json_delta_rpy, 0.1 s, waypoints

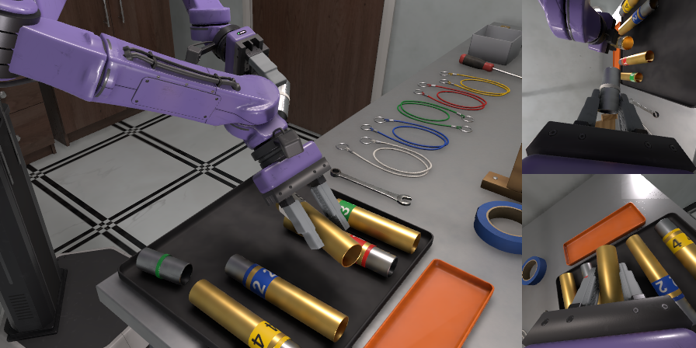R 523 -580 98, 41 -58 -71, -90 -38 -21, 38. L 510 -312 201, 42 -84 -33, -3 35 -93, 35. Camera 322 -1074 553, 17 81 -56, 98 -21 0

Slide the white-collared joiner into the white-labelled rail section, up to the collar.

{"right": {"position": {"x": -21.0, "y": 45.4, "z": 20.0}, "rotation": {"roll": 8.7, "pitch": -10.6, "yaw": -16.8}, "grip": 0.29}, "left": {"position": {"x": 0.4, "y": 0.4, "z": 0.0}, "rotation": {"roll": -0.1, "pitch": -0.1, "yaw": 0.0}, "grip": 0.26}}
